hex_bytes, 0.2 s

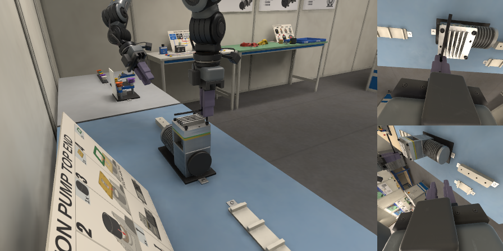R -158 207 880, 53 70 -47, -53 71 47, 20. L 43 233 601, 0 100 0, -35 0 94, 4. Base. Camera 434, -1 42 91, 100 3 0

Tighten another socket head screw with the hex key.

800800800800800800CA7800800800800800800FFF800800800
